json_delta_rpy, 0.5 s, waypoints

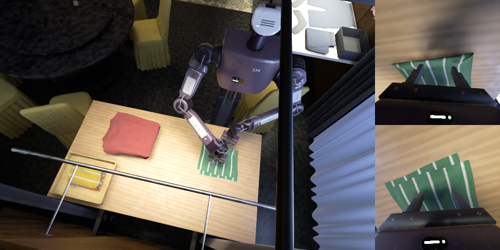R 431 -29 856, 15 1 -99, -28 -96 -6, 70. L 298 23 856, 25 -10 -96, 29 96 -2, 71. Base. Camera 905 -188 2265, -45 -5 -89, -19 98 4

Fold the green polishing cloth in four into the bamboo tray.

{"right": {"position": {"x": 37.2, "y": 26.3, "z": -14.2}, "rotation": {"roll": -1.5, "pitch": 5.7, "yaw": 16.9}, "grip": 0.67}, "left": {"position": {"x": 19.6, "y": -26.1, "z": -14.2}, "rotation": {"roll": 2.6, "pitch": 4.8, "yaw": 17.5}, "grip": 0.67}}
